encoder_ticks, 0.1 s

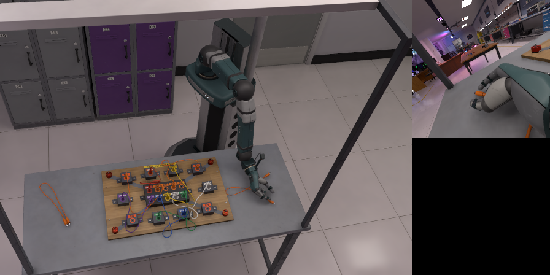R joints -76 72 94 -58 76, 192 668 30, -39 83 -39, 91 42 0, 16, tips 15 25 125, 15 69 125, 6 43 74. Torso joints 744. Base. Camera 1314 1243 1846, -46 -44 -77, -76 64 10
1186,2873,3115,1388,2907,16,15,25,125,15,69,125,6,43,74,744,0,0,2048

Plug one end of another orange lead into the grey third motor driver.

1190,2884,3091,1401,2908,15,15,27,125,15,68,125,6,43,74,744,0,0,2048
